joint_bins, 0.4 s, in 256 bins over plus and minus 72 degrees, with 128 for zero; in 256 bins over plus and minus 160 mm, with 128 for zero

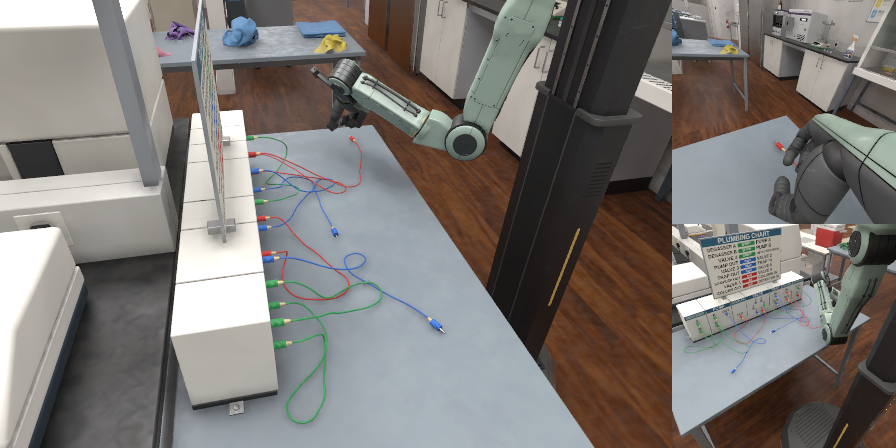R joints 28 6 111 -42 -105 105, 421 -348 97, 30 -28 -91, -76 -65 -5, 8, tips 22 37 129, 24 76 131, 8 52 89, -13 48 80. Torso joints 722. Base. Camera 668 951 680, -15 -80 -58, -98 18 0

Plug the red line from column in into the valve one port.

143 130 114 125 126 143 19 128 128 128 128 128 128 128 128 128 128 128 128 128 128 128 128
